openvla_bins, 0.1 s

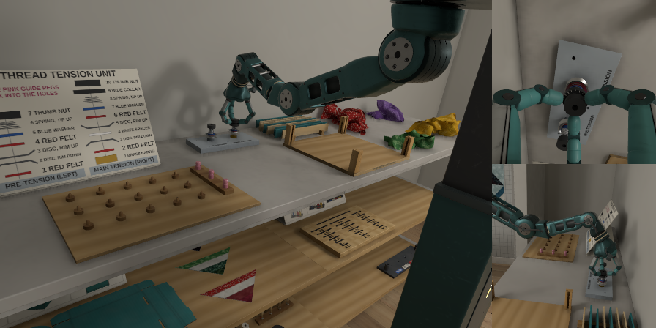R -45 -152 1314, -13 90 42, 30 44 -85, 34, tips 0 -26 136, 22 13 136, -22 13 136. Base. Camera 431, 9 -92 -37

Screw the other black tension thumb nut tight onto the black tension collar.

128 128 128 128 128 128 57 128 130 128 127 127 128 129 127 128 128 128 128
